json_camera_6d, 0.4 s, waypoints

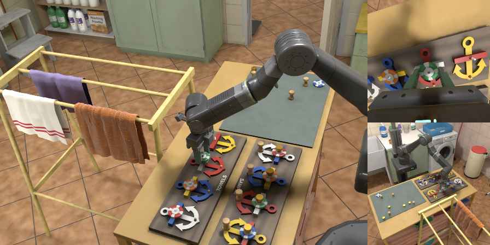R 69 119 1477, 12 76 64, 55 -58 60, 49. Base. Camera 1109, -12 -76 -64
{"arm": {"position": [0.069, 0.119, 1.477], "rotation": [-0.830, -0.277, 0.484, 0.545, -0.584, 0.601], "gripper": 0.049}, "base": [0.000, 0.000, 0.000]}

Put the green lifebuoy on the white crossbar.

{"arm": {"position": [0.070, 0.125, 1.483], "rotation": [-0.830, -0.276, 0.484, 0.545, -0.584, 0.601], "gripper": 0.043}, "base": [0.000, -0.001, 0.000]}
